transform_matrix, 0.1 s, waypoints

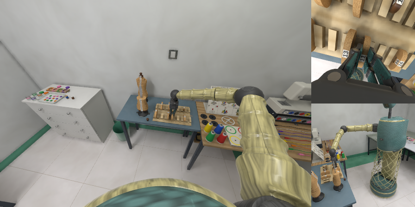R 834 -316 72, 0 0 -100, -34 -94 0, 15. Base. Head -10 40. Camera 134 -16 824, 75 -14 -64, -18 -98 0
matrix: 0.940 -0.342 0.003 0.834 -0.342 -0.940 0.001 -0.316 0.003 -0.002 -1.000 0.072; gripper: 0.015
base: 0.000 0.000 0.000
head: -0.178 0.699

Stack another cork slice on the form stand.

matrix: 0.940 -0.342 0.005 0.834 -0.342 -0.940 0.000 -0.316 0.005 -0.002 -1.000 0.092; gripper: 0.000
head: -0.168 0.693
